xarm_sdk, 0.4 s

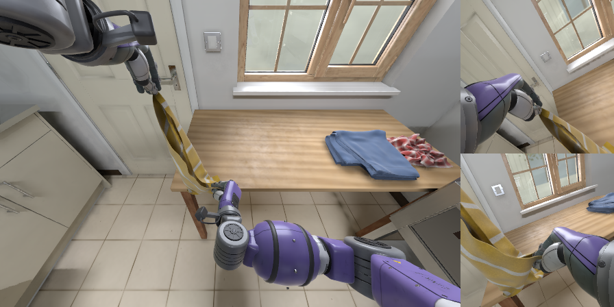R 425 54 911, 55 57 -60, 77 -62 12, 0, tips 13 45 123, 23 50 126, 3 46 125, -13 47 122. L 464 161 1231, 34 3 -94, -93 -12 -34, 0, tips 14 -47 122, 20 -59 126, 4 -49 122, -12 -51 121. Base. Head 0 46. Camera 144 0 1368, 70 0 -72, 0 -100 0
right.set_servo_cartesian([425.0, 53.6, 911.1, 169.2, -52.0, 59.6])
right.set_gripper_position(0)
right.move_thumb(13.0, 45.2, 123.4)
right.move_index(22.9, 49.7, 125.5)
right.move_middle(2.5, 45.9, 125.0)
right.move_ring(-12.8, 46.6, 121.6)
left.set_servo_cartesian([463.9, 160.5, 1230.8, -160.1, -0.9, -82.8])
left.set_gripper_position(0)
left.move_thumb(14.4, -47.1, 121.6)
left.move_index(20.2, -59.2, 125.7)
left.move_middle(4.0, -49.2, 122.4)
left.move_ring(-12.4, -50.5, 121.4)
base.move(0.0, 0.0, 0.0)
head.move(0.1, 45.8)

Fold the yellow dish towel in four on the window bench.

right.set_servo_cartesian([432.6, 5.0, 951.6, 167.5, -45.5, 68.7])
right.set_gripper_position(5)
right.move_thumb(18.4, 71.5, 110.1)
right.move_index(18.4, 30.4, 116.4)
right.move_middle(4.8, 38.3, 120.7)
right.move_ring(-12.8, 47.2, 121.6)
left.set_servo_cartesian([468.3, 170.9, 1237.8, -160.3, 0.4, -77.8])
left.move_thumb(18.4, -67.2, 111.3)
left.move_index(19.6, -40.5, 118.2)
left.move_middle(4.5, -47.5, 121.4)
base.move(0.1, 0.0, 0.0)
